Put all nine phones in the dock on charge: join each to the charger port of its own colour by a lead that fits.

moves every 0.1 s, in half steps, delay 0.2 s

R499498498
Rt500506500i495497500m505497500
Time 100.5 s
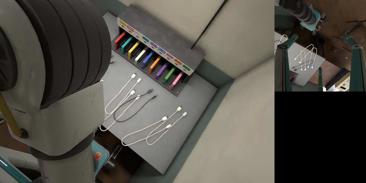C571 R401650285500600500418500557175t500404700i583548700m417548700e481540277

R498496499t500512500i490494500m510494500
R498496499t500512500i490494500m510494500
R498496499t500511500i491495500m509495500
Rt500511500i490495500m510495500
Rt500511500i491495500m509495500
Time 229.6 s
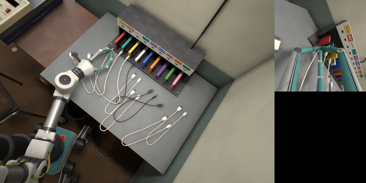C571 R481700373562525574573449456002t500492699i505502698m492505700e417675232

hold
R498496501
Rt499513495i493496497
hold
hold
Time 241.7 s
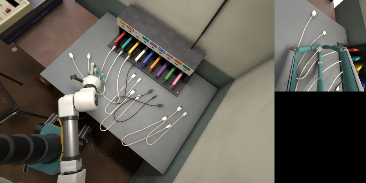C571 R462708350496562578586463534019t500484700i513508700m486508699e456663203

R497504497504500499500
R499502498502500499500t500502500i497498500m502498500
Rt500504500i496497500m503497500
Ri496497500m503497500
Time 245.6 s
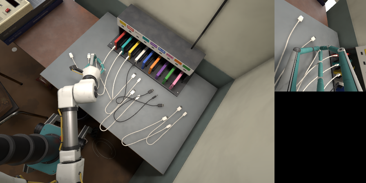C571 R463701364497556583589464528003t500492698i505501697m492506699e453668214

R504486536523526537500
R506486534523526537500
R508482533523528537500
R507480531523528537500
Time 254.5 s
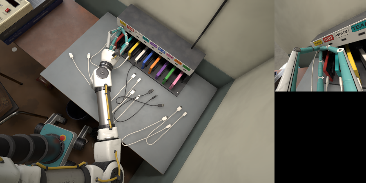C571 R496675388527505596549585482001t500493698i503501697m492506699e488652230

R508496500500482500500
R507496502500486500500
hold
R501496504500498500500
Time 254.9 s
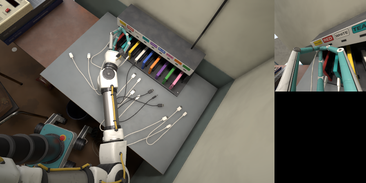C571 R496675388517505598550586487001t500493698i503501697m492506699e491648228

R500496506500504500500
R498496507500508500500
hold
Ri490496497m515487492
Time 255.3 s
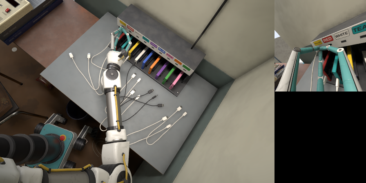C571 R497675388516505599550586488001t500493698i503500697m492506699e492648229

hold
R499496504
hold
hold
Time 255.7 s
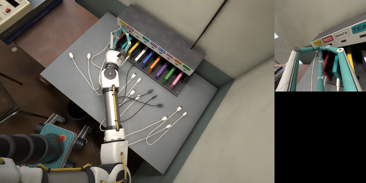C571 R497675388518505598550586486001t500493698i503500697m492506699e491649229

R499494502498502501500
R498494499497504503500t499510496i492497497m514488493
R494494495497508503500t499510496
R490496495498512501500t499510496
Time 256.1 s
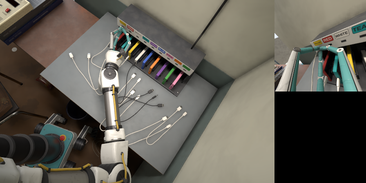C571 R496675388519506598549586486001t500493698i503500697m492506699e491649229

R487496498500522500500t499510496
R483498499500528500500t499507498i498500500m509491496
R482496501500532500500t499507498
R484496503500532500500t499507498m510490495
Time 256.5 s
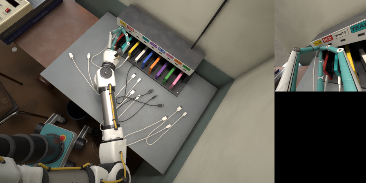C571 R496675388528507596547586480001t500492698i503501697m492506699e489651230

R488496503500524500500t499507498
R493498504
R499496502500502500500
R502498501500496500500
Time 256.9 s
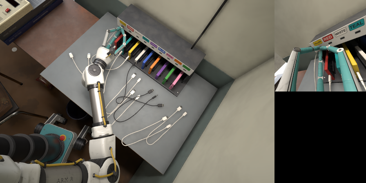C571 R495675388541507591543586474002t500492698i504501698m492506699e481657233

R504498501500490500500
R504498501502488499500t499509497i495498498m512489494
R504498501506488505500t499510496i493497497m514488493
R504500501507488508500t499511496
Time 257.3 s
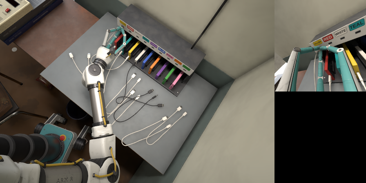C571 R495675388538507592544586475002t500492698i504501698m492506699e483656232

R504496501500488500500t499511496
R505494503492490488500t499510496
R507494502492490488500t499510496
R507496502499490496500
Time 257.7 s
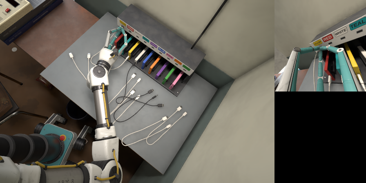C571 R496675388532506595545586479001t500493698i503501697m492506699e486653231

R507498502501490504500
R505498503503492503500
R505498503501494502500
R503498503
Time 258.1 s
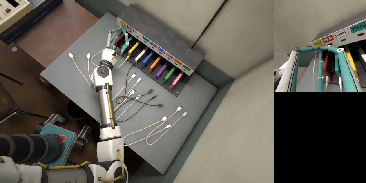C571 R496675388527507596547586480001t500493698i503501697m492506699e490650230

hold
hold
hold
R498498501502502501500
R496498499503504503500
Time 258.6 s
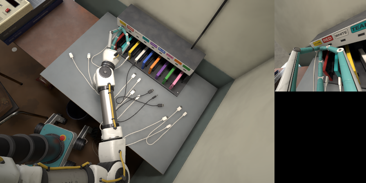C571 R496675388526507596547586481001t500493698i503501697m492506699e490650230

R491500498506506507500
R491500497507506510500
R491500497510506512500t499511496i495497498m513488493
R495500497508506512500t499507498i499500500m509490496
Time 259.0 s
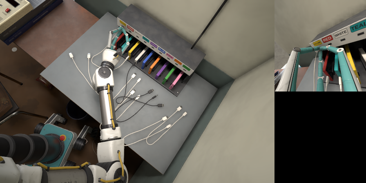C571 R496675388527506596545587482001t500492698i503501697m492506699e487652230

Rt499507498
R498498501t499507498m510489495
R501496502502500501500t499507497
R501496502502498499500
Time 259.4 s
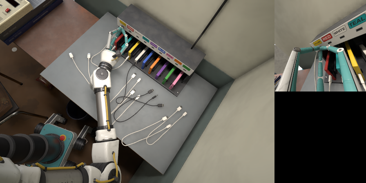C571 R496676388530504595540590484002t500492698i504501698m491506699e483655229

R501498502t499508497i497499499
R501498504t499509497i495498498m512489494
Rt499510496i494497497m513488493
Rt499511496i493496497m514487493
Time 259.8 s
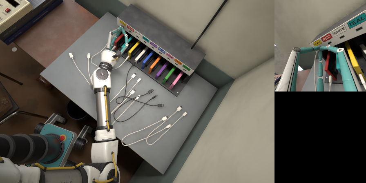C571 R496675388529503596539591485002t500492698i504501698m491506699e483656229

Rt499511496i494497498
Rt499510497m513488494
Rt499510497
hold
Rt499511496
hold
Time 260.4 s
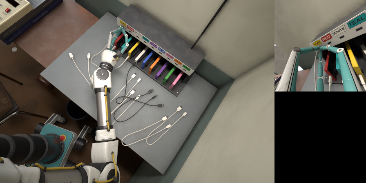C571 R496676388529503596540591485001t500492698i503500697m492506699e483656229

hold
R498496499497500497500
R495496497496500493500
R494494495493500492500
R494494493493500492500t499509497i497498499m511488494
R494492493t499507498i499500500m509490495
Rt499507498
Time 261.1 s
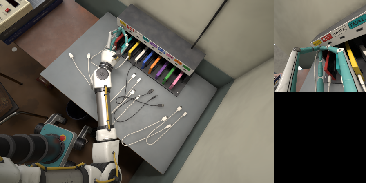C571 R496675388529504596542589483001t500492698i503501697m492506699e485654229

R498494501t499508497
R499496502499500498500t499508497
R501496504
R501496504
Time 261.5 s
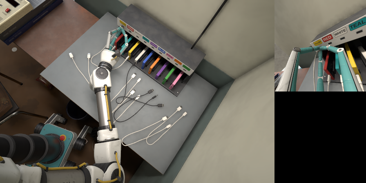C571 R495675387529505595544588482002t500492698i504501698m492506699e487653229

R501496504
hold
Rt499509497i497498499m511489495
Rt499510496i495497498m512488494
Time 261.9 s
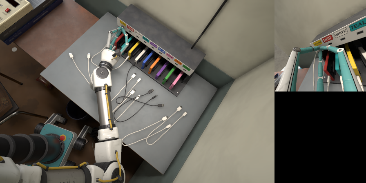C571 R496675388529506595544588481002t500492698i504501698m492506699e487653230

Rt499511496i493496497m513487493
Rt499511496
Rt499511496m513488494
Rt499510496m512488494
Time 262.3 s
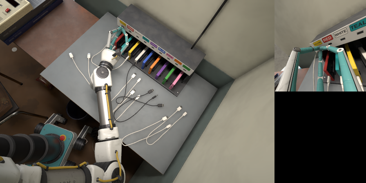C571 R496675388529506595544588481001t500492698i503500697m492505698e487653230

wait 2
R496498499506502498500t499511496i495497498
R494500495510504497500
R490502495510510497500
R488500493507518496500t499507498i499499500m508490496
R486498494503526497500t499507498
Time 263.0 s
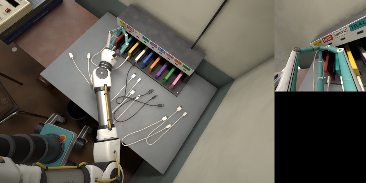C571 R496675388530503595545588483001t500492698i504501697m492506698e482656229

R486498496502530499500m509490496
R487498500500530500500t499508497
R490498501500528500500
R493498504500522500500
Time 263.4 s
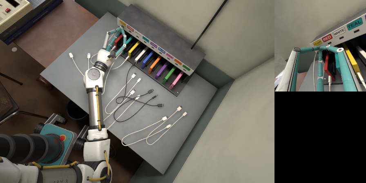C571 R495675387542500591543588479002t500492698i504501698m491505699e472663231

R495498504500518500500
R499496504
R499496504
hold
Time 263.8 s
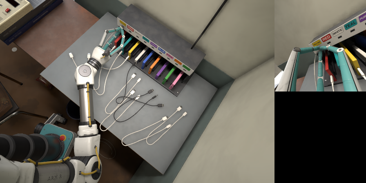C571 R495675387553501585540588474002t500492698i504501698m491505699e465667235

R499498502
R499498504500498500500
R499498504500496500500
R501496504500492500500t499509497i496498498m510489495
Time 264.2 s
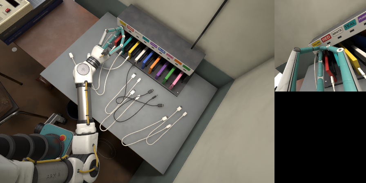C571 R495675388554501584540588473002t500492698i504501698m491505699e465667236

R503496503500490500500t499510496i494497497m512488494
R505496503500488500500t499511496i493496497m513487493
R505496503502488499500t499511496
R507496502502488499500t499511496m512488494
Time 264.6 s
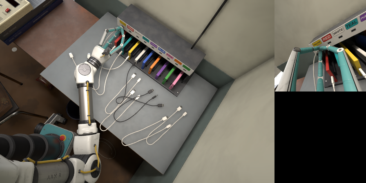C571 R495675388551501586541588475001t500492698i503500697m491505699e468665235

R509496502500488500500t499510497i494497498
R509496502
Rt499511496i495497498
hold
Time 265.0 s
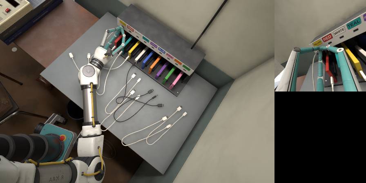C571 R495675388546501589542588478001t500492698i503500697m491505699e471664233

R505496503
hold
hold
R502496499501500498500
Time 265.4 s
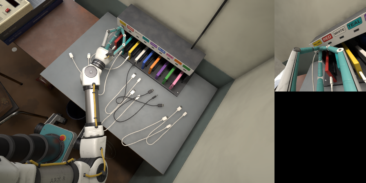C571 R495675388544501590542588478001t500492698i503500697m491505699e473663233

R499496496
R498496494501498498500
R496496493500496500500
R495496489500494500500t499509497i498498499m510490495
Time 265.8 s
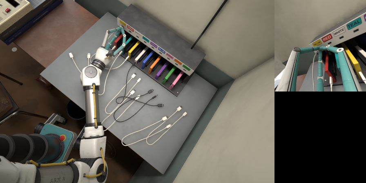C571 R495675388544501590543588479001t500492698i503500697m491505699e472663232

R495494489500494500500t499507498i500500501m508491496
Rm509490496
R496496495t499508497i499499500
Rt499509497i498499499m509491496
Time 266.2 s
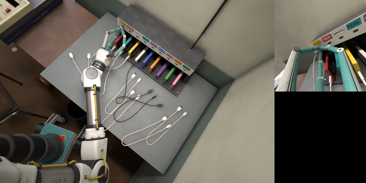C571 R495675387541501591544588480002t500492698i504501698m491505699e474662230

hold
hold
R500494500
R500492500
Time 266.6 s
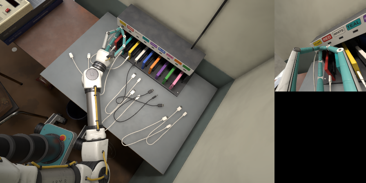C571 R495675387541500591544588480002t500492698i504501698m491505699e474662230

R501492504
R501494504
R504496505
R504496505
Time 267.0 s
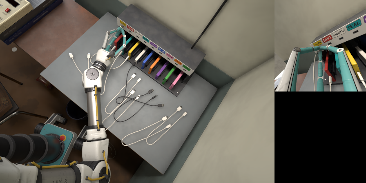C571 R495674387541500591544588480002t500492698i504501698m491505699e475661230

hold
R501496504t499509497i497498499m511489495
Rt499510496i495497497m512488494
Rt499511496i493496497m514487493
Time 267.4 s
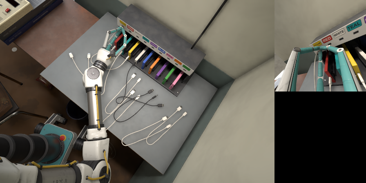C571 R496674387541500591544588480002t500492698i504501698m491506699e475661231

Rt499511496
Rt499510497i494496498m512488494
Rt499510497
hold
hold
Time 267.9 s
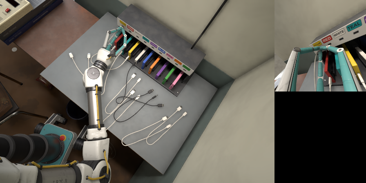C571 R496674387541501591544588480001t500492698i503500697m491505699e475661231

R496498501
R493498498500504500500
R487500498500512500500t499511496i495497498m513488494
R482500497500522500500
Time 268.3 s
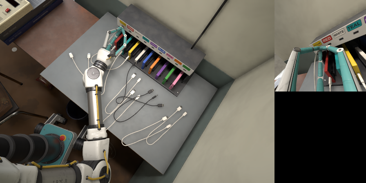C571 R496674387541500591544588480001t500492698i503500697m491505699e475661231

R481502499500528500500t499507497i499500500m509490496
R483502499500530500500t499508497
R487500504500530500500t499508497
R491500505500528500500t499508497
